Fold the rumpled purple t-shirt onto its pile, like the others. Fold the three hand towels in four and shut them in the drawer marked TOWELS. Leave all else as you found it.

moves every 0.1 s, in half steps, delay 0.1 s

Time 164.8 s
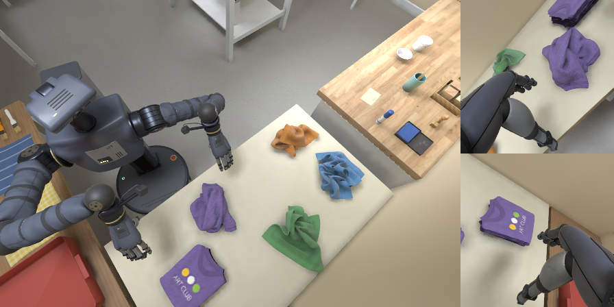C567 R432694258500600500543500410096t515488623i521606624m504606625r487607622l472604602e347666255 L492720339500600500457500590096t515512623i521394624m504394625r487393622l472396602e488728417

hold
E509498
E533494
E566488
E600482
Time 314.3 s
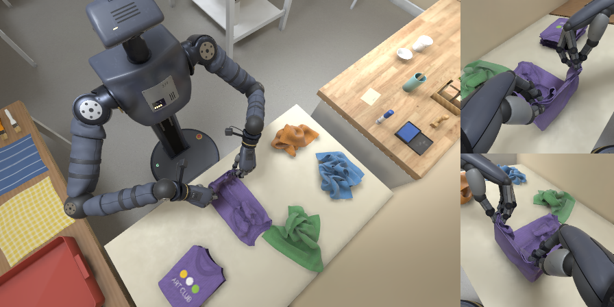C567 R484720303516592537592500461000t508549623i521550626m504566625r488549620l473554609e377693281 L511721325460591492480500598000t516454623i523439626m505440625r488450620l473444609e537714423

B549500500
B548500500
Rr500501500 Lr500501500 B539500500
Lr500501500 B524500500
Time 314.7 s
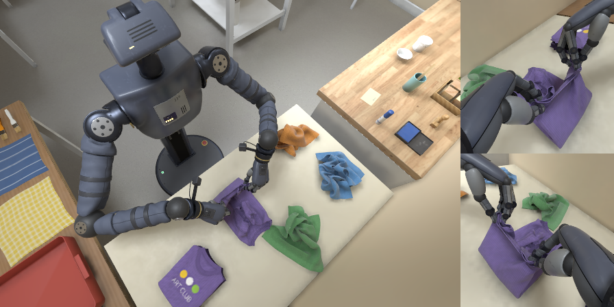C567 R498721287515591538592501461000t508549623i521550626m504566625r488548620l473554609e389693266 L524722308460591493480499598000t516454623i523439626m505440625r488449620l473444609e549714407

hold
Rr500499500 Lr500499500
hold
hold
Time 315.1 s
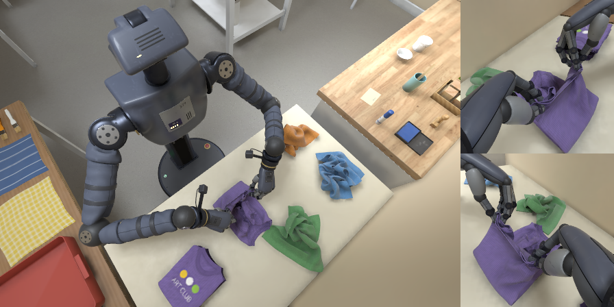C567 R501721283515591538592501461000t508549623i521550626m504566625r488549620l473554609e393693261 L528721304460591493480499598000t516454623i523439626m505440625r488450620l473444609e553714403

Rr500501500 Lr500501500
Lr500501500
L500498503
Rr500499500
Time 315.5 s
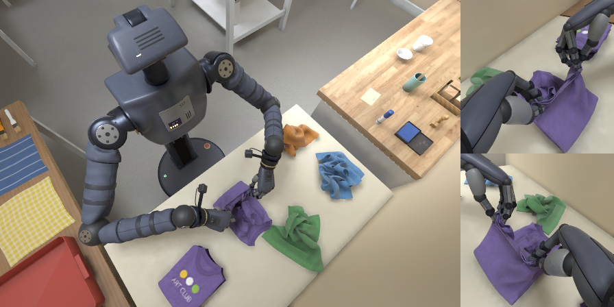C567 R501721283515591537592501461000t508549623i521550626m504566625r488549620l473554609e393693262 L528721304460591493480499598000t516454623i523439626m505440625r488450620l473444609e553714403

Lr500499500
hold
Rr500501500
Lr500501500
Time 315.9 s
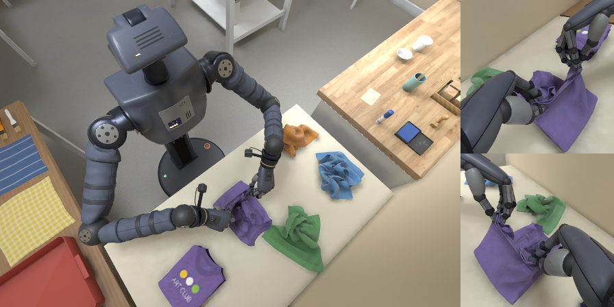C567 R501721283515591537592500461000t508549623i521550626m504566625r488548620l473554609e393693262 L528721305460591492480500598000t516454623i523439626m505440625r488449620l473444609e553714403

R503500497 L503500497r500501500
R510500488503500503500r500499500 L510500488503500503500
R518502478505500507500 L518502478507500504500
R524504468506500508500 L525504469510500503500r500499500
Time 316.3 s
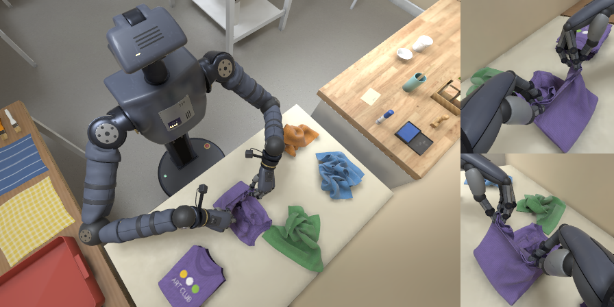C567 R502721282515591538592501461000t508549623i521550626m504566625r488549620l473554609e394693261 L528721304459591493480499598000t516454623i523439626m505440625r488450620l473444609e553714402

R528506466506500508500r500501500 L528506466510500503500
R528508463505500509500 L528508466509500505500
R526510465507500511500 L528510466511500506500r500501500
R528510466508500509500r500499500 L528510466512500504500r500501500
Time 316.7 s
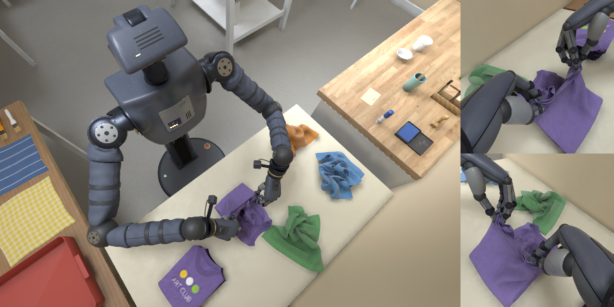C567 R508722274508590543592511462000t508549623i521550626m504566625r488549620l473554609e404692260 L535723296456590501481490598000t516454623i523439626m505440625r488449620l473444609e554711391

R528512466506500508500 L528512466510500503500
R526514465505502509500 L528514466510498503500r500499500
R525514466507502511500r500501500 L528514466509498505500
R527516467506500508500 L527516467509500505500
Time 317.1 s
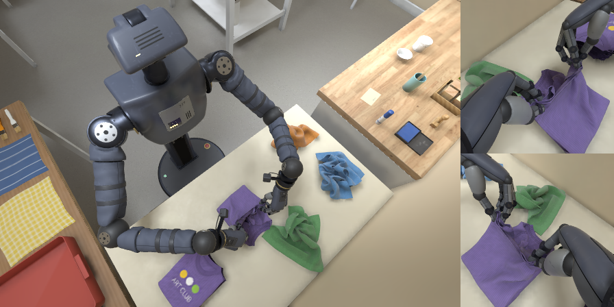C567 R514725267502588548590519462000t508549623i521550626m504566625r488548620l473554609e413692260 L541725288452588508481481596000t516454623i523439626m505440625r488449620l473444609e554707382

R527520467505500507500 L525518469509500505500r500501500
R524522468505502507500i497479490r500499500 L525520469509498505500r500501500
R523524469506502508500 L526524472507498504500
R523524472506500508500 L524526473507500504500
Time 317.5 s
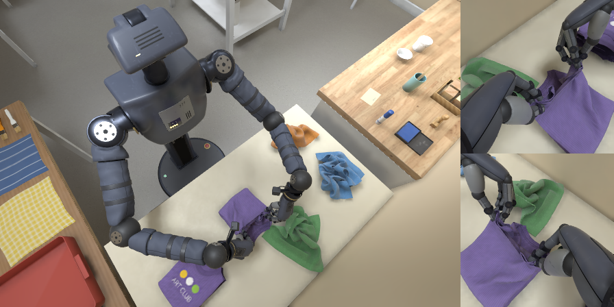C567 R519729261498585552589525462000t508549622i522549625m504566625r488549620l473554609e420691261 L545729283449585513481474595000t516454623i523439626m505440625r488450620l473444609e553705375

R523526472505500507500m500490497 L524526473507500504500r500499500
R520530472505502507500r500501500 L522530474507498504500
R519532474505502507500 L520532475507498504500
R517532476504500508500 L520532475509500502500r500501500
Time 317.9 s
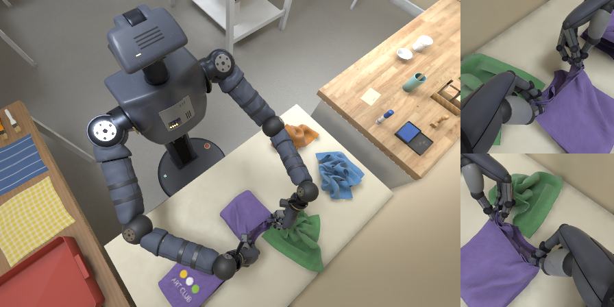C567 R524735255493582557587532463000t508549622i522549625m504567625r488549620l473554609e430691263 L550735277446582518482468593000t516454623i523439626m505440625r488449620l473444609e551701367

R518534478504500508500r500499500 L519532480509500502500r500501500
R515532481502500507500 L515532484507500501500
R511528486502500507500 L511530486507500501500
R506522489r500501500 L508522491506500499500r500499500
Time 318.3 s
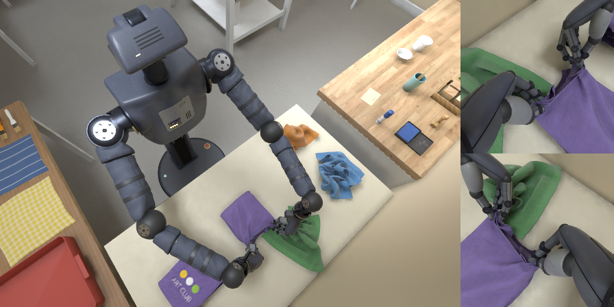C567 R527742251489580559585538465000t508549622i522549625m504567625r488548620l473554609e441689267 L554742272444580523483462591000t516454623i523439626m505440625r488450620l473444609e548696357

R502514494500500503500 L504514495
hold
Rr500499500 Lr500501500
Lr500501500
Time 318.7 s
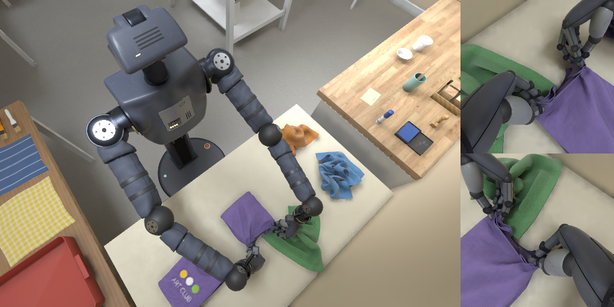C567 R528745249487579560584541465000t508549622i522548625m504567625r488549620l473554609e447687270 L555745271444579525483460590000t516454623i523439626m505440625r488449620l473444609e546693353

L502500501
Rr500501500
Lr500499500
hold
Rr500499500
Lr500501500
Lr500501500
Rt510524488i498486493m500492497r500503500l499503501 Lt502476486i497516493m500507496r500497500l500498500
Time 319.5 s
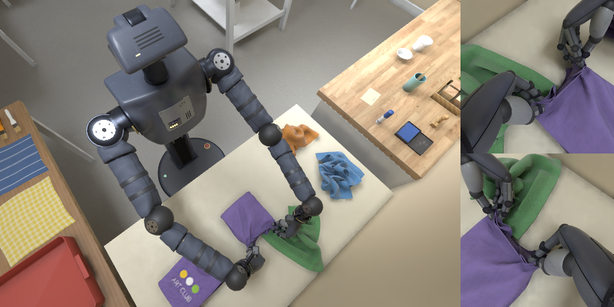C567 R528745249487579560584541465000t508549622i522548625m504567625r488548620l473554609e447688270 L555745271444579525482460590000t516454623i523439626m505440625r488449620l473444609e546693353

Rt508501498i499503499m500498499r500509501l498511501 Lt500497497i498504498m499498499r499491501l500491501
Rt508479502i500518500m500503500r499519502l499513500 Lt499519501i498493500m499491500r500486501l500489501
Rt510476502m500504500r500516501l501512500 Lt499524501i499490500m500489500r500483501l500487500
Rt509472502i501522500m500505500l501508500 Lt499524501i500489500r500487501l500489499
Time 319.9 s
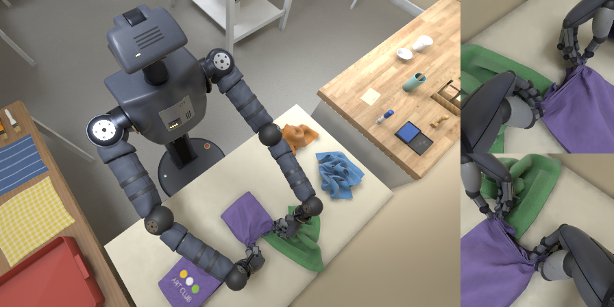C567 R528745249487579560584541465009t511539623i521559625m504568625r488562622l471565610e447688270 L555745271444579525482460590012t516462623i521436625m504434625r488438621l472434610e546693353

Rt502486500i500511500r500507500l501507500 Lt500511500i500495500m500496500
Rt500495500i500504500m500501500 Lt500503500l500495499
Rt499501500
hold
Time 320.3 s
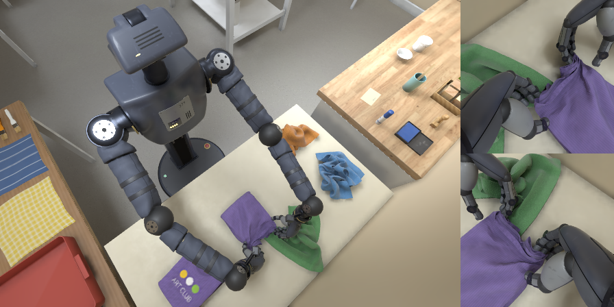C567 R528745249487579560584541465036t516521624i521573625m504572625r488571622l472573610e447688270 L555745271444579525482460590035t515479624i521429625m504428625r488428622l472425609e546693353

Ri500499500
Ll500501500
R501500498 Ll500501501
R505498494497500500500 L505498494l500501501
R510494488496500499500 L511496486l500501501
R511480486494500498500 L511480486498500496500l500501500
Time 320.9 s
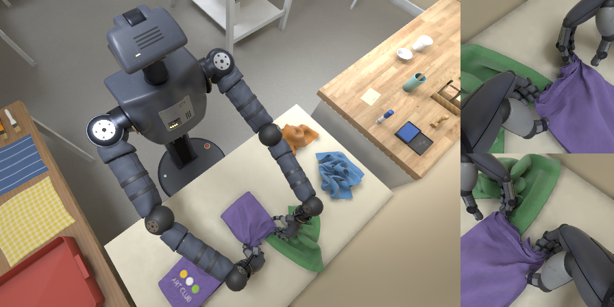C567 R529745249487579559584540465034t515522624i521571625m504572625r488572622l473574610e448687270 L555745271444579525482460590035t515478624i521429625m504428625r488428622l472425609e546692352

R510460488494498498500 L509460489496502492500
R501446496489496494500 L506448499492504491500
R491446508485496490500e438500462 L497444510486504489500
R477452515485496490500 L490450525487504487500
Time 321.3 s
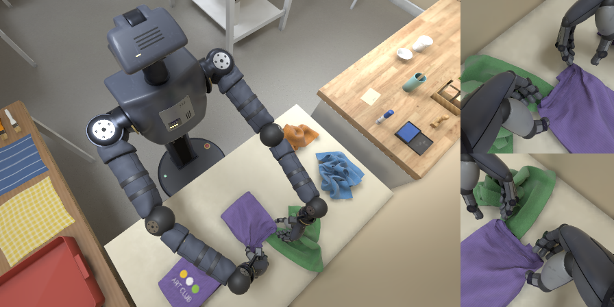C567 R531738246488583555586536464034t515522624i521571625m504572625r488572622l473574610e447684268 L558738268448582523482463591035t515478624i521429625m504428625r488428622l472426609e547689352

R472454521486494489500 L485454531487506487500
R468460526486494489500 L481460536486506489500
R466464529486494489500 L478464539486506489500
R464474535485494490500 L473474543487506487500
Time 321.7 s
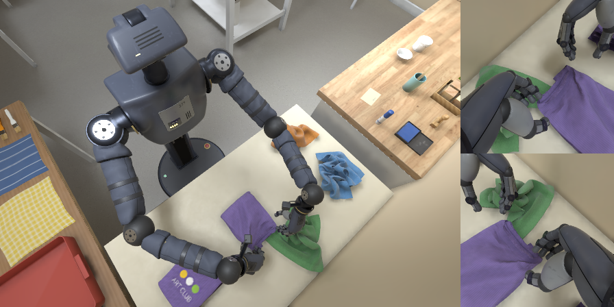C567 R525728250493590544590525463034t515522624i521571625m504572625r488572622l473574610e431685261 L555728274458589516482475595035t515478624i521429625m504428625r488428622l472426609e553697365

R463486542484494492500 L466486545489508488500e516524560
R465496546485492493500 L463496545489508488500
R465500546488492496500 L463498545492506488500
R465500546489494494500 L462500544493506489500
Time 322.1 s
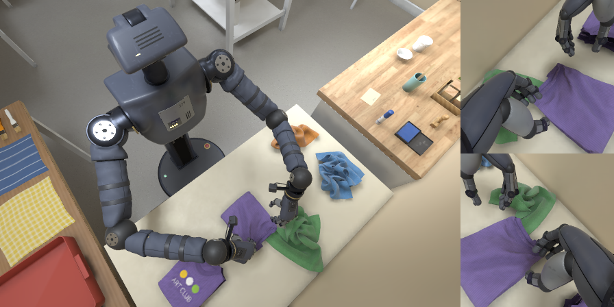C567 R517725258498595533593514465034t515522624i521571625m504572625r488572622l473574610e417687259 L549725283468594509485486598035t515478624i521429625m504428625r488428622l472426609e556703378

R463502545489494494500 L463500542495506491500
R463502545490494497500 L463502542495506491500
R466504545490496497500 L465502543494504492500
R466504545490496497500 L463504545494504492500
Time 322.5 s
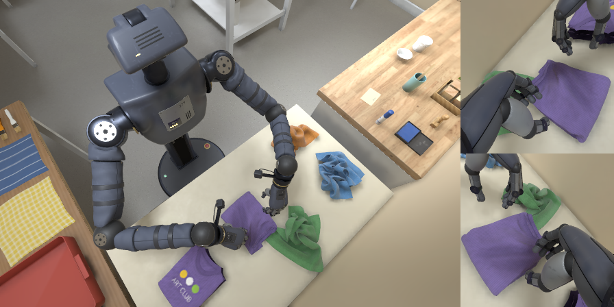C567 R509725268500597523595507469034t515522624i521571625m504572625r488572622l473574610e405689259 L540725294477597505488492599035t515478624i521429625m504428625r488428622l472426609e557708390

R466506545490496497500 L465506543495504491500
R467506540490496497500e467498502 L464506541495506491500
R470506537493496496500 L468506536495504493500
R476504529494496498500 L476504529497502495500
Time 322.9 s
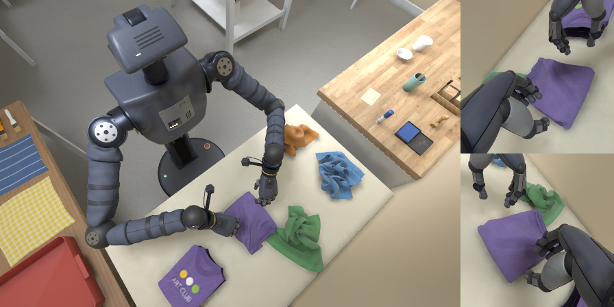C567 R503727276502599516596502471034t515522624i521571625m504572625r488572622l473574610e400690259 L534726302483598501491497600035t515478624i521429625m504428625r488428622l472426609e556710397

R483504524 L482504522498502496500
R490504512498498499500 L490502512
R496502505
R500500500500500500500 L500500500
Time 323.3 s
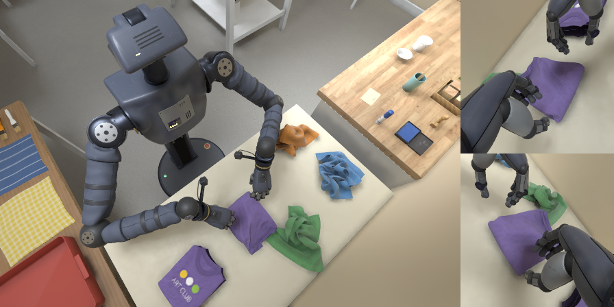C567 R499727281504599513596500473034t515522624i521571625m504572625r488572622l473574610e396690260 L530727307486599499492500600035t515478624i521429625m504428625r488428622l472426609e556711402

hold
Rt500501500i500499500m500499500r500499500 Li500501500m500501500r500501500l500501500
R500502500499498502500t500503500l500499500 L498504499500496500500t500497500i500502500m500501500
R502508501499496502500t500500501i500500501l500501500 L496510499498488499500t500500501i500501500m500500501
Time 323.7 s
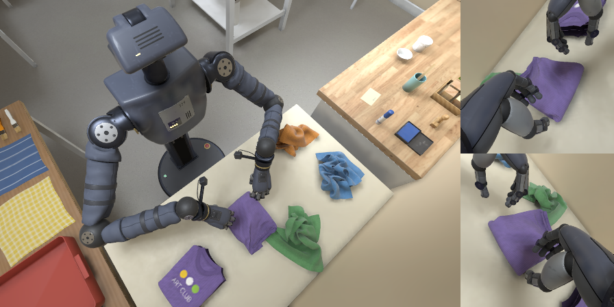C567 R499727281504599513596500472034t515522624i521571625m504572625r488571622l473574610e396690260 L530727307486599500492499600035t515478624i521429625m504428625r488428622l472426609e556711402

R502516501500492500500t500503500i500499500m500499500l500499500 L493516496500480497500t500496500i500503500m500501500
R502522501500490500500t500499500 L493522496501476498500t500499500i500499500m500501500
R502526501497490500500 L491526498501472498500i500499500
R503528503497490500500 L491528498500472497500t500501500
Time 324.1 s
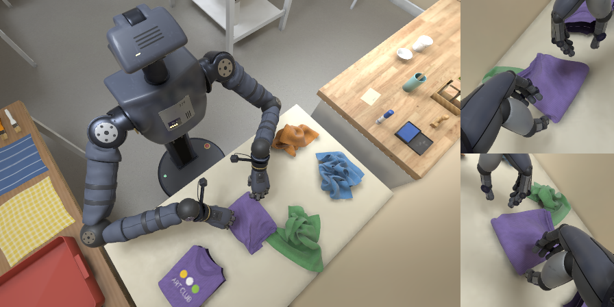C567 R499730281503599513597500478031t515524624i521570625m504570625r488571622l472573610e396691260 L529730306487599498479499598030t515476624i521431625m504430625r488429622l472427609e553714402

R503530503497490500500i500501500 L493530499500472497500
R503532503497490500500 L494534498500472497500
R502536501499490502500 L494536498500476497500
R502538501500492500500 L493540499501482498500
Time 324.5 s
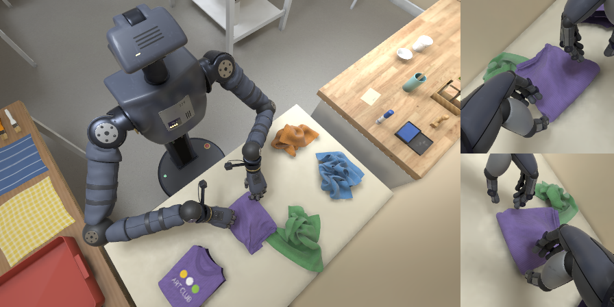C567 R499737282501599511599500485032t515523624i521570625m504570625r488571622l472573610e397693261 L527737305490599495459500591032t515476624i521430625m504430625r488429622l472427609e548719401

R500538503500494500500 L497540500501488498500
R500536503500496500500 L497538500500492500500
R502530501500496500500 L497530500500496500500
R502524501 L498522499500498500500
